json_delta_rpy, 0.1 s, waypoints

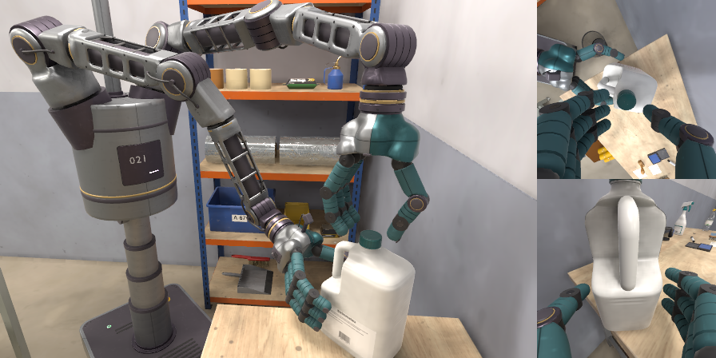R 900 200 92, 95 -2 -31, -2 -100 1, 159, tips 0 -94 232, 37 93 234, 0 93 234, -37 93 235. L 957 191 319, 5 -3 -100, 96 28 4, 70, tips 0 50 232, 37 -48 234, 0 -48 234, -37 -48 234. Camera 1299 -383 662, -71 60 -36, 65 76 0

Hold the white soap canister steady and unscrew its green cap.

{"right": {"position": {"x": 12.6, "y": 0.2, "z": -1.5}, "rotation": {"roll": 0.2, "pitch": 0.4, "yaw": 0.8}, "grip": 0.69, "thumb": {"thumb_x": 0.0, "thumb_y": 8.7, "thumb_z": 0.0}, "index": {"index_x": 0.0, "index_y": -13.2, "index_z": 0.0}, "middle": {"middle_x": 0.0, "middle_y": -13.2, "middle_z": 0.0}, "ring": {"ring_x": 0.0, "ring_y": -13.2, "ring_z": 0.0}}, "left": {"position": {"x": 0.3, "y": -0.4, "z": -19.3}, "rotation": {"roll": 0.2, "pitch": -0.1, "yaw": -0.4}, "grip": 0.32, "thumb": {"thumb_x": 0.0, "thumb_y": -6.6, "thumb_z": -1.0}, "index": {"index_x": 0.0, "index_y": 3.1, "index_z": -0.5}, "middle": {"middle_x": 0.0, "middle_y": 3.1, "middle_z": -0.5}, "ring": {"ring_x": 0.0, "ring_y": 3.1, "ring_z": -0.5}}}
